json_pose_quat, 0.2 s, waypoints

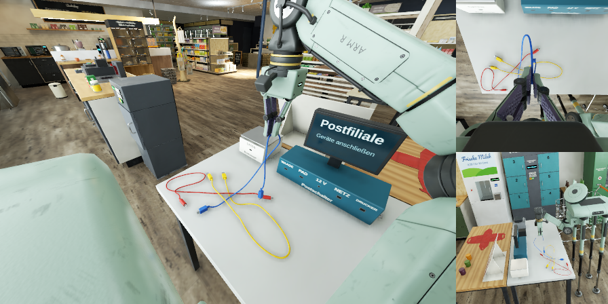R 566 252 281, 0 0 -100, -1 -100 0, 3. Base. Camera 217 63 475, 57 59 -58, 72 -69 0
{"arm": {"position": [0.566, 0.252, 0.281], "rotation": [0.001, -1.000, 0.003, -0.002], "gripper": 0.003}, "base": [0.000, 0.000, 0.000]}

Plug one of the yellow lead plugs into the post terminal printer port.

{"arm": {"rotation": [0.001, -1.000, 0.003, -0.003], "gripper": 0.000}}
